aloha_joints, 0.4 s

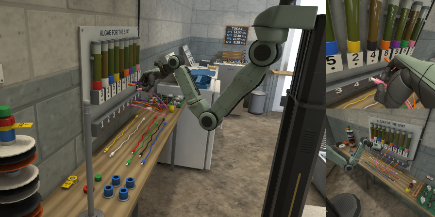R joints 20 25 122 1 -96 35, 668 -163 1034, 40 24 -89, 68 -72 11, 0, tips 23 45 128, 24 73 130, 8 54 75, -14 51 67. Torso joints 593. Camera 252 1183 1400, 20 -93 -31, -97 -23 5
[0.341, 0.429, 2.123, 0.014, -1.677, 0.618, 0.00, 0.023, 0.045, 0.128, 0.024, 0.073, 0.130, 0.008, 0.054, 0.075, -0.014, 0.051, 0.067, 0.593]

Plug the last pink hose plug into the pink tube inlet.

[0.453, 0.535, 2.070, -0.048, -1.705, 0.693, 0.00, 0.023, 0.050, 0.126, 0.025, 0.069, 0.128, 0.008, 0.053, 0.076, -0.014, 0.052, 0.067, 0.593]
